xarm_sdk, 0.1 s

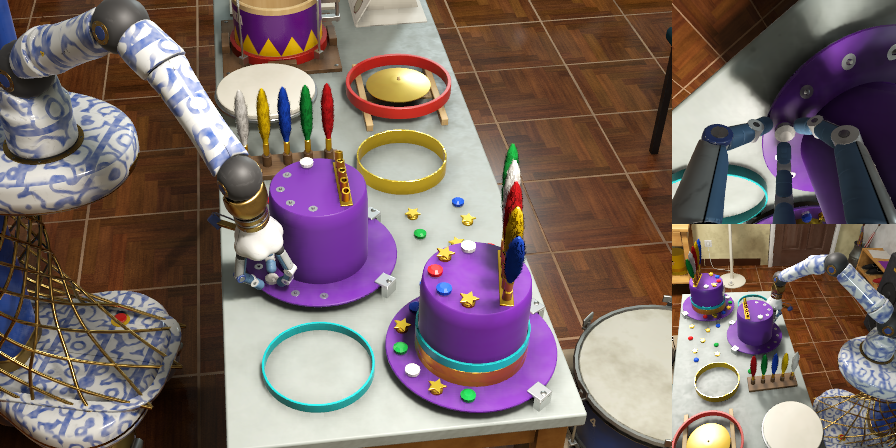R 575 -230 41, 11 15 -98, 74 64 18, 28, tips 0 -23 146, 18 11 146, -19 11 146. Base. Camera 951 -1513 1260, -15 76 -64, 98 17 -2
arm.set_servo_cartesian([575.3, -230.2, 41.2, 169.8, -2.2, 131.3])
arm.set_gripper_position(167)
arm.move_thumb(0.0, -23.1, 146.1)
arm.move_index(18.2, 10.9, 145.5)
arm.move_middle(-18.7, 10.8, 145.8)
base.move(0.0, 0.0, 0.0)

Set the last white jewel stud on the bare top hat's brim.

arm.set_servo_cartesian([575.5, -229.7, 51.1, 169.8, -2.2, 131.4])
arm.set_gripper_position(124)
arm.move_thumb(0.0, -17.8, 147.0)
arm.move_index(14.7, 8.4, 146.6)
arm.move_middle(-14.6, 8.2, 146.9)
